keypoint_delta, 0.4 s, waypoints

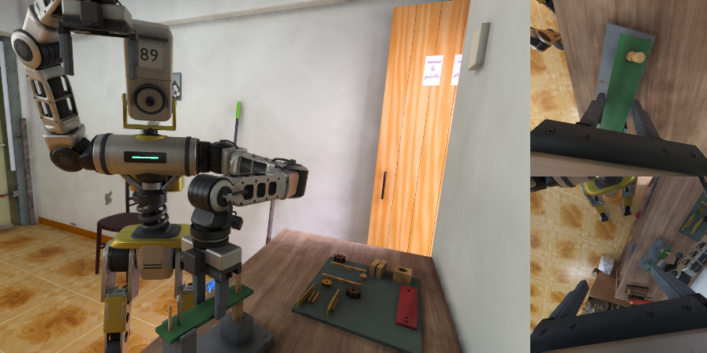R -337 -100 602, 0 100 0, 99 0 16, 110. L -86 321 473, 0 100 0, 78 0 -63, 47. Base. Camera 1311, 1 17 99, 100 -5 0

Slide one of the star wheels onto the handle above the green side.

L500495501509500493493500506 B500500500
